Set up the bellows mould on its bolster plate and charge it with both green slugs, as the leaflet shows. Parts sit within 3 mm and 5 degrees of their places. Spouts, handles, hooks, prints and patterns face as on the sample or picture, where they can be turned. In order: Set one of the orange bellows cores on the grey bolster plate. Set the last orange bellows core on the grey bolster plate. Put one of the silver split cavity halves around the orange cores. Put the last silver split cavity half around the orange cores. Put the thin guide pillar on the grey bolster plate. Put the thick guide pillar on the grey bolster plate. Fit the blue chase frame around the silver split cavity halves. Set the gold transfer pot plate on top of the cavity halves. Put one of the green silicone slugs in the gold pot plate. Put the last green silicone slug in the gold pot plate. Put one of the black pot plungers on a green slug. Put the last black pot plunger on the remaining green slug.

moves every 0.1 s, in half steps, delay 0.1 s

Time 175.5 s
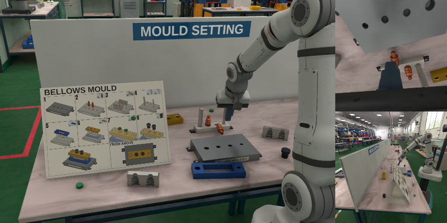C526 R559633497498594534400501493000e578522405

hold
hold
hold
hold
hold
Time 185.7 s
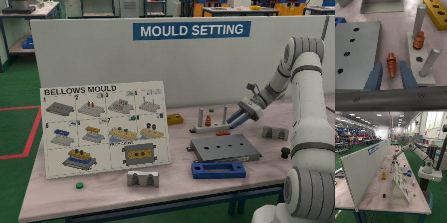C526 R566648515422557475469500595032e598557458

R500542500
R500536500
R500524500
R500514500501498497468
R500508500
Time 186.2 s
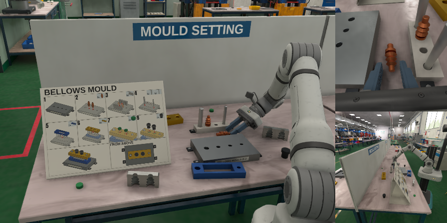C526 R566657515421556474469500595032e599562461

R500504500500500500500
R500502500
hold
hold
hold
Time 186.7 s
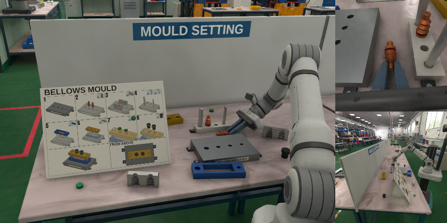C526 R566658515422557474469500595011e599563462

hold
R500490500
R500476500501500497500
R499458498504500492500
R501446497505498485500
R502450495508498476500
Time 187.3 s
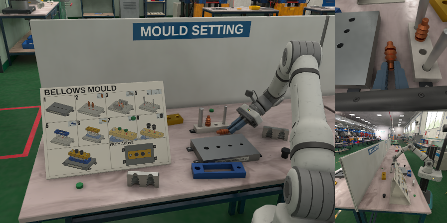C526 R566654515423559475469500595011e598559459

R502462493510498469500
R501470491511498464500
R500472489512498462500
R502472487514498461500
R500474483515498463500
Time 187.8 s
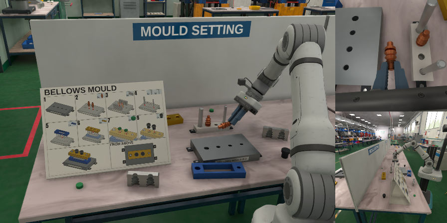C526 R566644513444580480467500594011e591545447

R500476481513498464500
R498480477513498464500
R496482476513498464500
R495484474513498464500
R496488472515498463500
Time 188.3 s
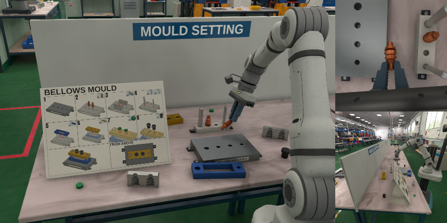C526 R566638508474596491465500594011e583534433

R496490470515498463500
R494492470513498464500
R495494472513498464500
R495494472515498463500
R496494470515498463500
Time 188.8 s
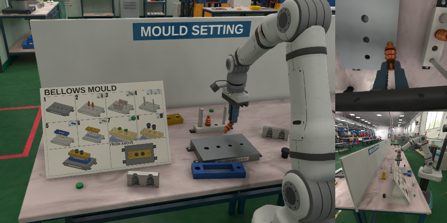C526 R565636501504600502463500593011e576528421

R496494470515498463500
R496494470515498463500
R493494468515498463500
R493496468515498463500
R492498465513498466500
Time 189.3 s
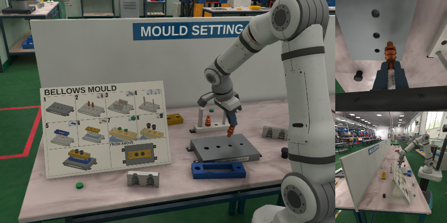C526 R563635493540590517461500592011e569526414

R489500463512498468500
R491504467509500478500
R493508479
R499506490501500497500
R501502496
